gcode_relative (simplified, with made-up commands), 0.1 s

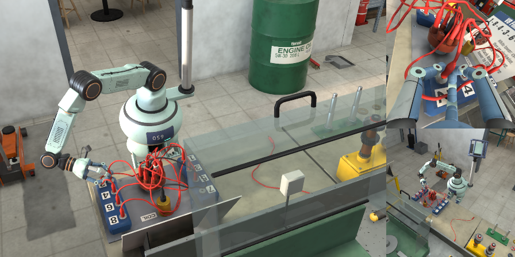R 325 -318 101, 48 82 -31, 87 -50 0, 9, tips 0 -19 148, 7 7 144, -4 7 143. Base. Camera 1617 -423 1280, -74 29 -60, 38 92 -3

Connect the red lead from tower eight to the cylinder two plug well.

G91 G1 X0.1 Y0.3 Z-1.4 A0.0 B0.0 C0.0 S0.0
